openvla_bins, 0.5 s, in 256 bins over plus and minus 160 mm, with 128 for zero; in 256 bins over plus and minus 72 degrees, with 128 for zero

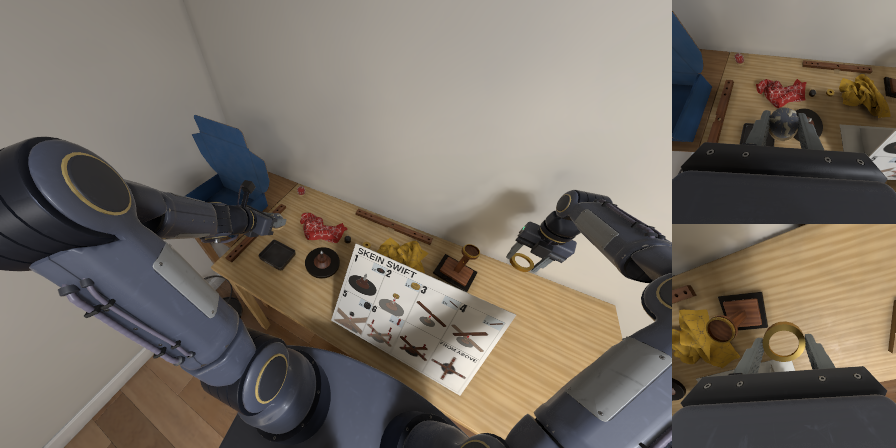R 554 109 698, 0 66 75, 75 50 -43, 59. L -184 -15 723, 38 -4 93, 86 38 -34, 38. Base. Camera 1572, 0 -66 -75

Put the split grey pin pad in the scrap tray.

128 128 128 128 128 128 113 84 180 191 127 116 115 67 128 128 128
